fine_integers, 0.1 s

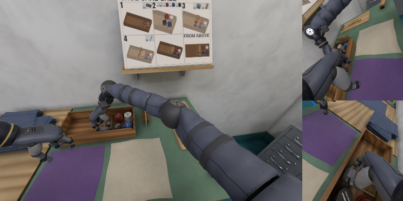R 560 144 854, -15 -19 -97, -1 98 -19, 15, tips 15 26 124, 15 66 125, 6 45 62, -10 43 56, -22 42 51. L 400 246 944, 0 0 -100, -50 87 0, 31, tips 15 -15 124, 15 -78 125, 6 -44 74, -9 -41 66, -21 -39 59. Base. Head -11 37. Camera 136 -17 1322, 78 -16 -60, -20 -98 0
56020,14359,85379,-60,-29760,2818,1486,1490,2580,12409,1488,6600,12479,618,4531,6230,-1027,4312,5606,-2188,4152,5107,40014,24615,94392,-8074,30350,-64,3123,1489,-1468,12444,1527,-7829,12543,629,-4352,7423,-949,-4059,6616,-2103,-3887,5930,0,0,0,-2006,6421

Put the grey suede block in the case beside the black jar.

56175,14632,85264,-57,-29764,2813,0,1690,4762,11770,1815,4594,11803,617,4453,6290,-1062,4267,5552,-2116,4062,5185,40011,24614,94389,-8076,30350,-63,3167,1492,-1456,12444,1529,-7767,12548,630,-4354,7434,-950,-4061,6617,-2082,-3888,5944,-7,0,-3,-2002,6419
